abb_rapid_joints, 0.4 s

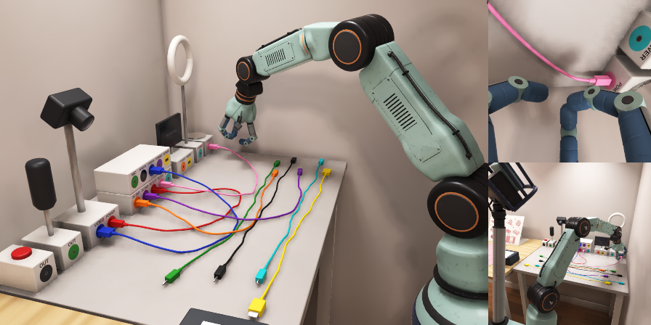R joints 31 23 75 4 42 -15, 590 -346 64, 37 -29 -88, 88 -21 43, 15, tips 0 -32 133, 6 2 134, -7 3 134. Torso joints 51. Base. Camera 149 843 446, 30 -89 -35, -95 -32 -2
MoveAbsJ [30.9,23.5,75.3,3.7,41.8,-14.6], vmax, fine, tool0;
g_MoveTo 14.6;
Set_thumb [0.0,-32.2,133.4];
Set_index [6.3,2.1,134.5];
Set_middle [-6.6,2.6,134.5];
Set_torso [50.7];
Set_base [0.0,0.0,0.0];

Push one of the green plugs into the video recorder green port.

MoveAbsJ [29.7,18.7,83.0,-4.3,39.5,5.7], vmax, fine, tool0;
g_MoveTo 0.0;
Set_thumb [0.0,-28.6,132.5];
Set_index [3.3,1.7,132.7];
Set_middle [-3.7,2.0,132.6];
Set_base [0.1,0.0,0.0];
